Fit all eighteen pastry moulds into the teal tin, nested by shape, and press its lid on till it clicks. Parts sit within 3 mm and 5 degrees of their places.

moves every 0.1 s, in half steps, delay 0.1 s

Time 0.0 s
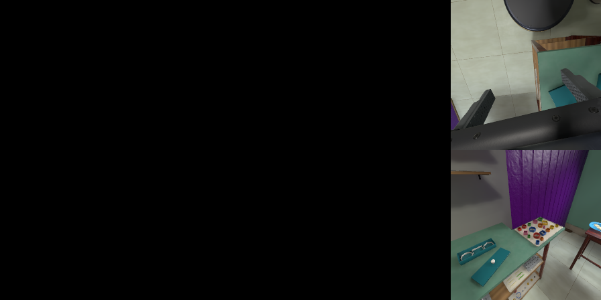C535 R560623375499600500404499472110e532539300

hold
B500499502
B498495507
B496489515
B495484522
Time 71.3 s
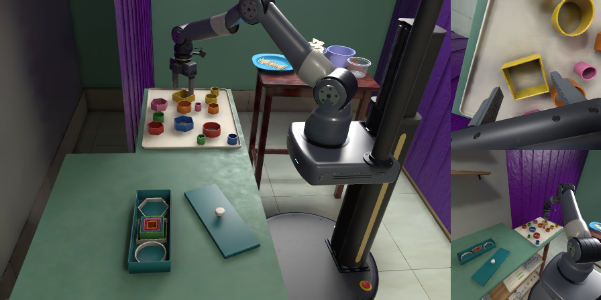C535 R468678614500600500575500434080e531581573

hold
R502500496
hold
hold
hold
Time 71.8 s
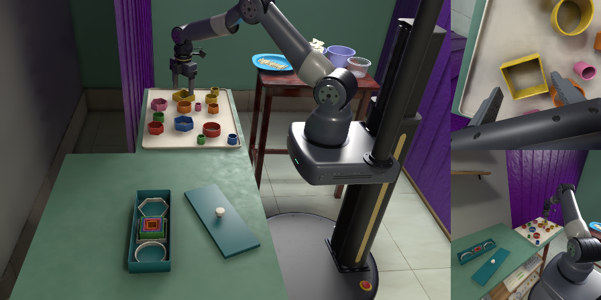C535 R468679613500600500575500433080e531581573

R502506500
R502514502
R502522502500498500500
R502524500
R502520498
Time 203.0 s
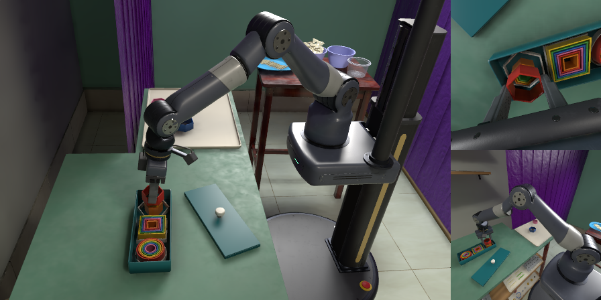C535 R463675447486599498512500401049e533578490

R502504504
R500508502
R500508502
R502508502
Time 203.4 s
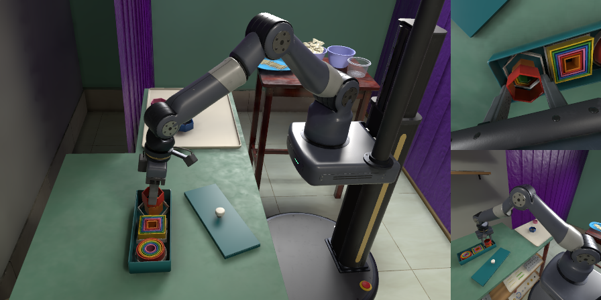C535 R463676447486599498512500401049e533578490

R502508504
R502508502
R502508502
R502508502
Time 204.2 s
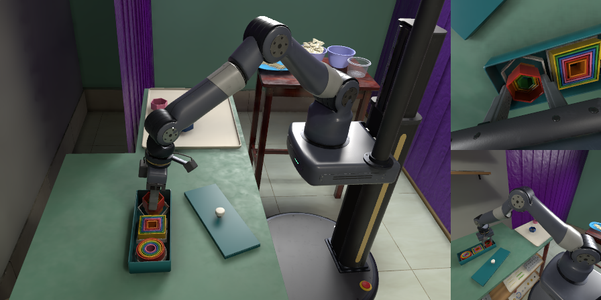C535 R463681447486599498512500401049e532580489

R500508502
R502508502
R502506502
R502506502
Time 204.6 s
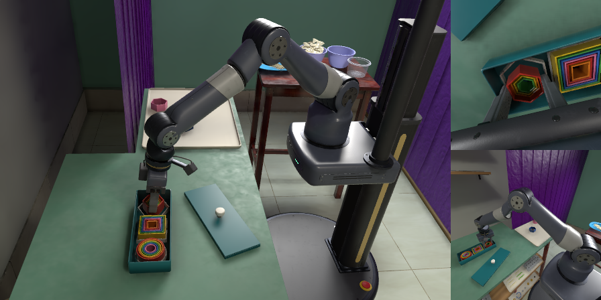C535 R463683447486599498512500401049e531581489

R502508502
R502506504
hold
hold
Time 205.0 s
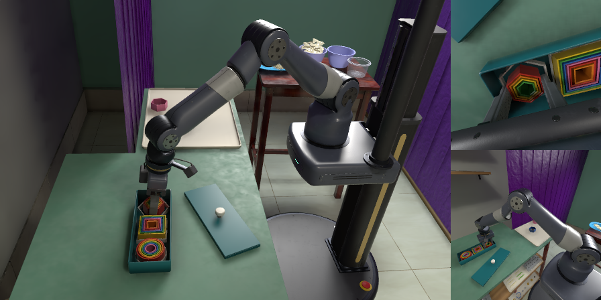C535 R463685447486599498512500401049e531582488

hold
R500498502500500500510
R500498502500500500508
R502498502
hold
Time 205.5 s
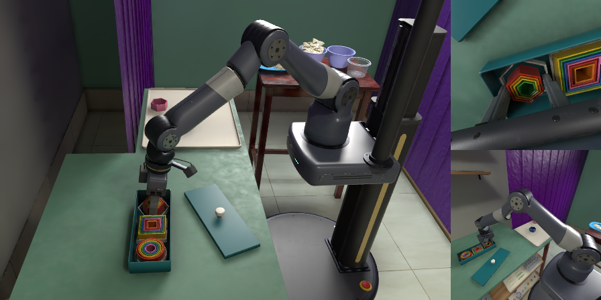C535 R463685447487599499512500401058e530582488

R502490502
R502478502
R502460502
R500442502
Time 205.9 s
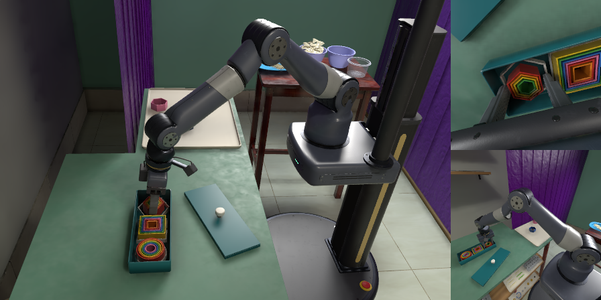C535 R463683447486599499512500401057e531581489

R500442520
R500462550
R500480578500498500515
R500488596
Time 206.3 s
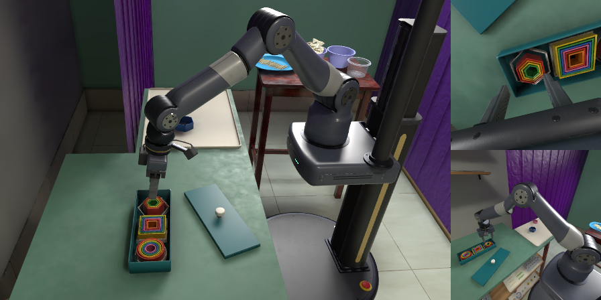C535 R463673452486599498512500401057e534575493

R501492606500498500500
R501494608500496500500
R499496608500494500500
R499498610
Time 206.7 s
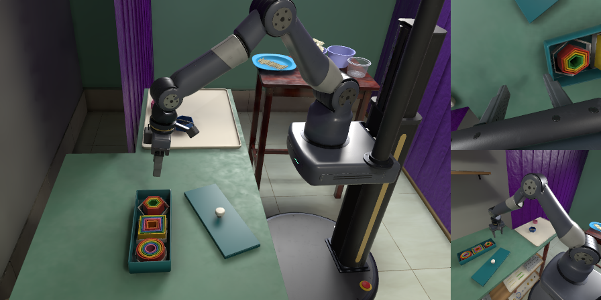C535 R462671474486599498514500401057e535567505

R499498610502496500500
R499498610502494498500
R497498611500492500500
R497498609500492500500
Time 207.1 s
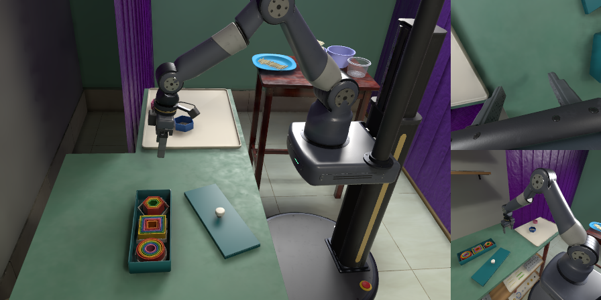C535 R461671499487599497518500402072e535563517

R497498609502494500500
R495498609502494500500
R495498611500492498500
R493500609500492498500
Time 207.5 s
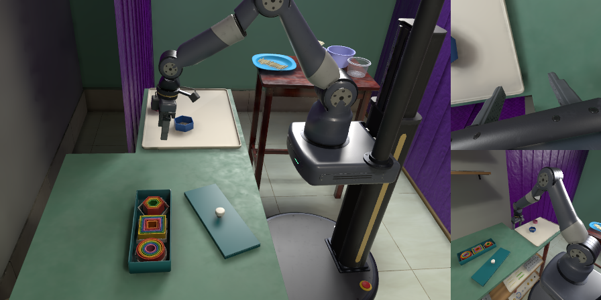C535 R459671522487599497524500403072e534562528

R491500609502494500500
R493500607502494500500
R491498607500492500500
R489498607500494500500
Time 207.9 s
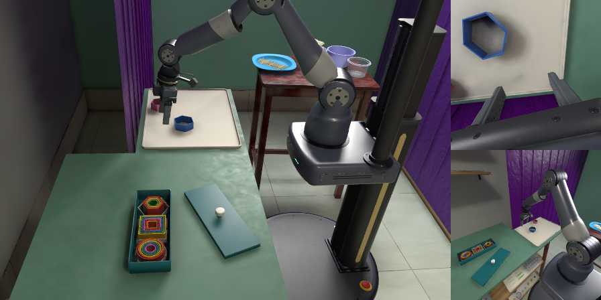C535 R457671544488599496529500404072e533564540

R487500607502494500500
R484500606502494500500
R480500606502496500500
R476500604500496500500
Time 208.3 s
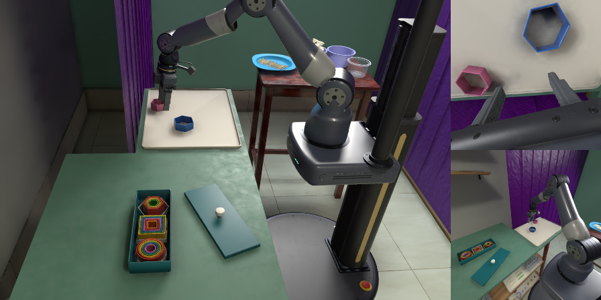C535 R453671570488599495534500406072e530570552

R475510592500496500500
R476526574
R480532550502498500500
R488528527
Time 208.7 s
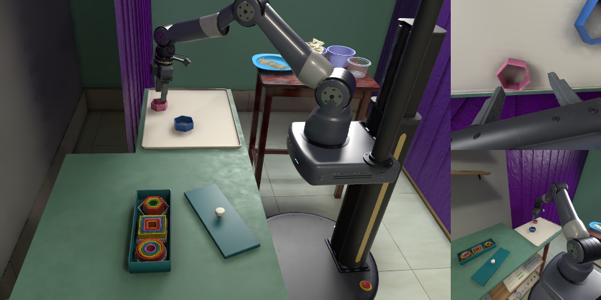C535 R448674591489599495537499407072e525581563

R495518510
R500506502500500502500
hold
hold
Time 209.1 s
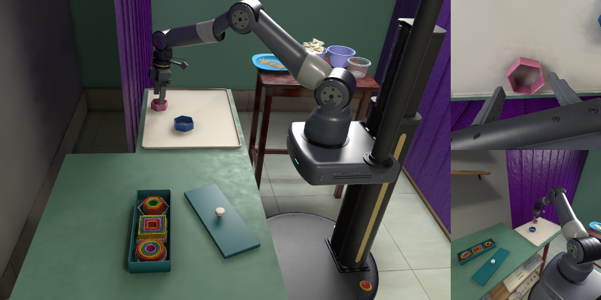C535 R446678594489599495538500407072e522587565

hold
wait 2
R502498496
hold
hold
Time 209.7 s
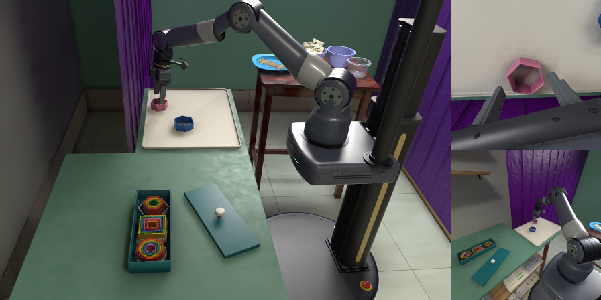C535 R446678594489599495538500407072e523586565

hold
R502508500
R500516498
R500522498
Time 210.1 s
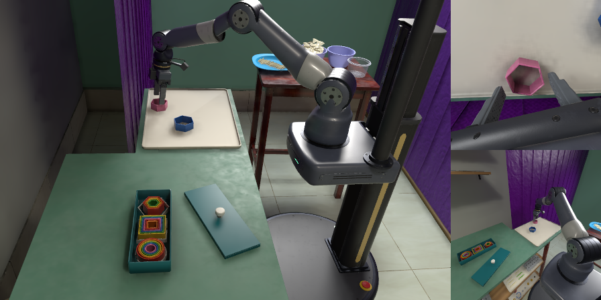C535 R446680594489599495538500407072e522587565

R500522500
R502518500500498500500
R502512500
R502504500
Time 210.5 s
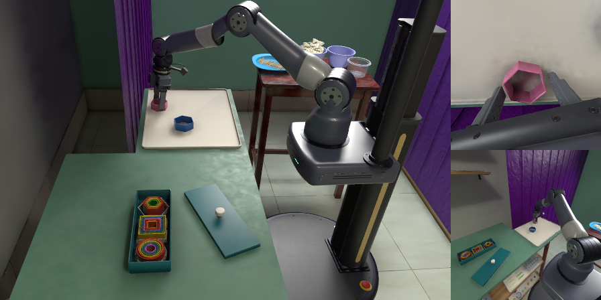C535 R445684594489599495538500408072e521589565

hold
hold
R502498500500500500476
hold
hold
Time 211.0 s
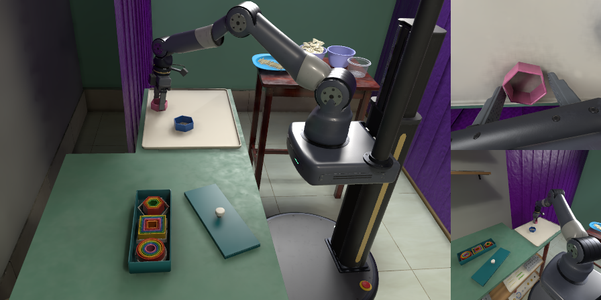C535 R445685594489599495538500408066e521590565

hold
hold
hold
R502490500
R502478500
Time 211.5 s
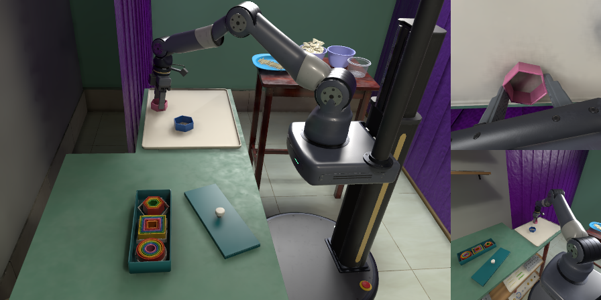C535 R445685594489599495538499408057e521590565

R504458498
R505438494
R512436475
R526448444500502500500
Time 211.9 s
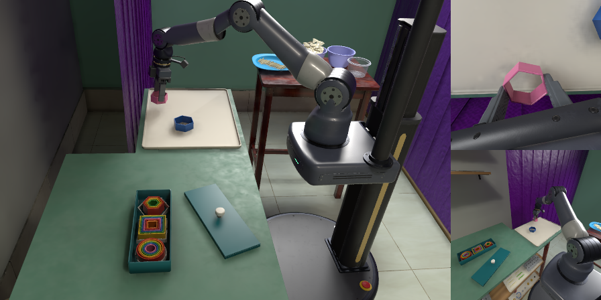C535 R446674593489599495538500408057e523585564

R532470419
R530486405500502500500
R528496399500504500500
R524498398500504500500
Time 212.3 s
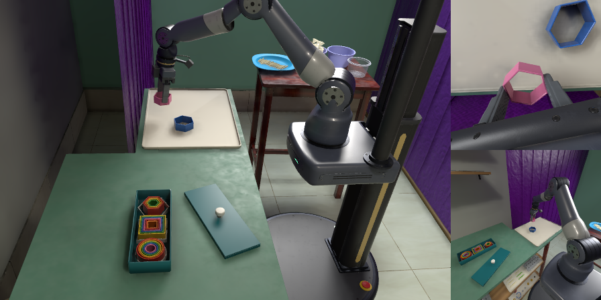C535 R452669575488599496536500407057e529572555

R520498396500504500500
R516498398498506500500
R516498396498506500500
R514498397500506500500
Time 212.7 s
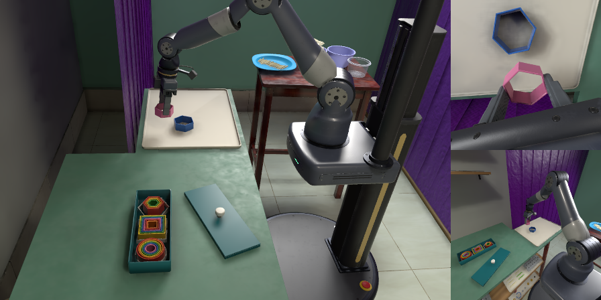C535 R456669552488599496532500405057e532565544

R512496395500506500500
R512498395498506500500
R510498399498506500500
R510498395500508500500
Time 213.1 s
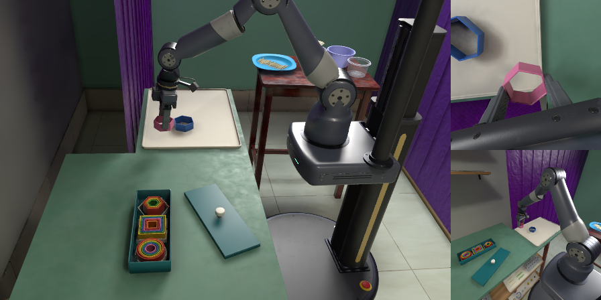C535 R459669529488599497528500404057e534562532

R508498397500508500500
R508498397498506500500
R508500397498506500500
R506500397498508500500
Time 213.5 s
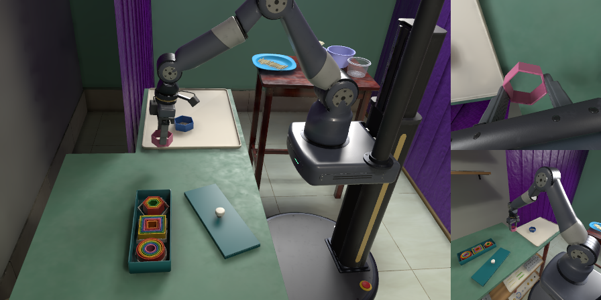C535 R461669505488599498522500403057e535562521

R504498397500506500500
R504498397500506500500
R506502395498506500500
R506504395498506502500
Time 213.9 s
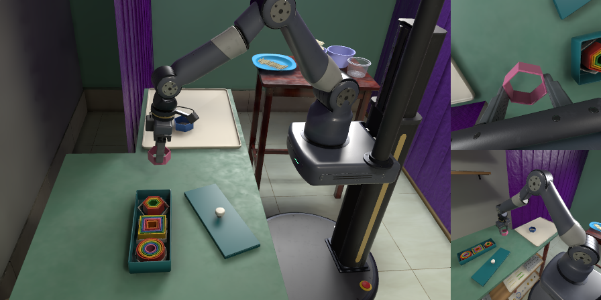C535 R462669482488599498517500401057e535565510

R504508399500504500500
R502510400498504500500
R502514405498504500500
R503516417
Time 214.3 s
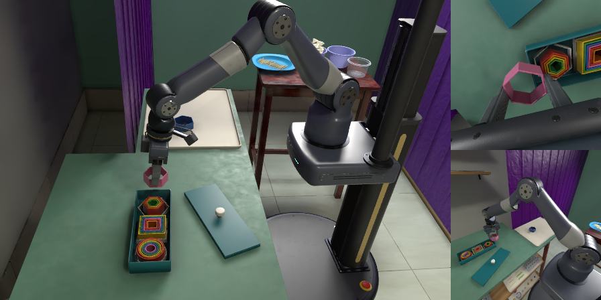C535 R463672459488599499513500401057e534571498

R503514438500502500500
R503510462
R503506482498502502500
hold
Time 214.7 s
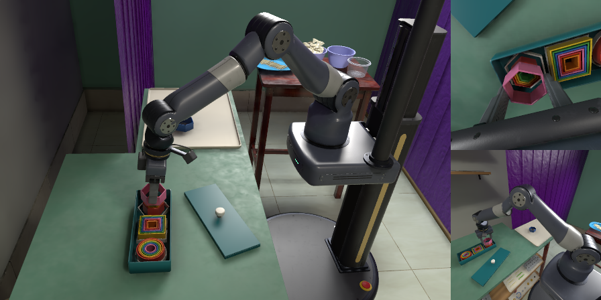C535 R463675447488599499512501401057e533578490

hold
hold
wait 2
R500498506
hold
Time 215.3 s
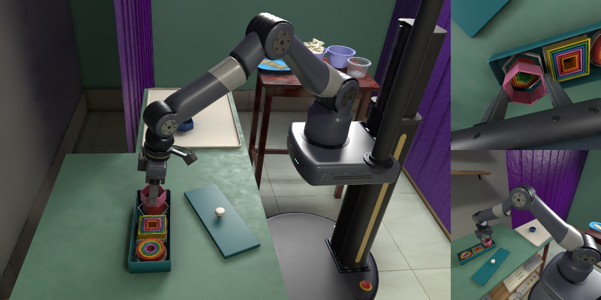C535 R463675447488599499511500401057e533578490

hold
hold
R502500502
R500504504
R500506504
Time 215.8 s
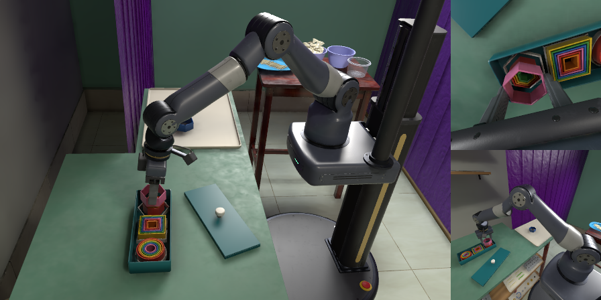C535 R463675447488599499511500401057e533578490

R500508502
R502508502
R502508502
R502508502
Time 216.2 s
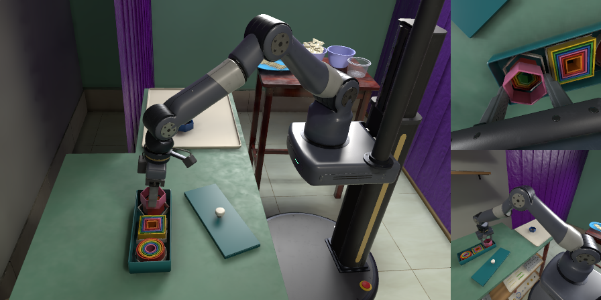C535 R463678448488599499511500401057e532579490

R502508502
R502508502
R502508502
R500508502
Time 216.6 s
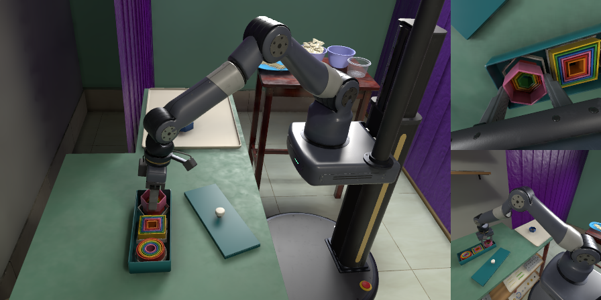C535 R463680447488599499511500401057e532580489

R500508502
R502508502
R502508502
R502508502
